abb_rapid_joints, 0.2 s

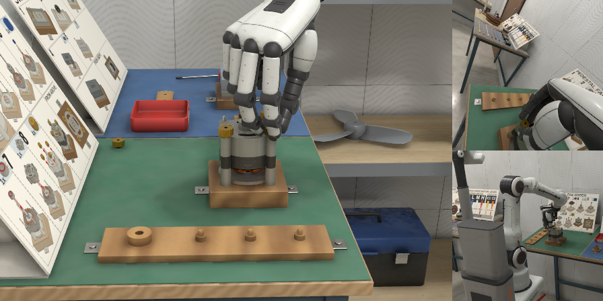R joints 14 1 115 35 59 -104, 577 24 126, 8 8 -99, 70 70 12, 14, tips 22 46 177, 34 80 179, 9 83 178, -14 57 94, -30 55 84. Torso joints 397. Camera 729 882 450, -9 -92 -39, -100 10 0
MoveAbsJ [14.4,1.1,115.4,34.6,59.0,-104.0], vmax, fine, tool0;
g_MoveTo 14.3;
Set_thumb [21.5,45.8,176.6];
Set_index [34.1,79.9,178.7];
Set_middle [8.6,82.8,178.2];
Set_ring [-14.1,57.2,93.5];
Set_little [-30.2,55.4,84.3];
Set_torso [397.5];

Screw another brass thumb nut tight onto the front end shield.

MoveAbsJ [14.4,1.2,115.4,34.6,59.1,-104.1], vmax, fine, tool0;
g_MoveTo 0.0;
Set_thumb [23.5,70.7,168.5];
Set_index [31.1,69.9,173.7];
Set_middle [8.6,70.8,173.2];
Set_ring [-14.2,57.2,89.7];
Set_little [-29.2,56.4,80.3];
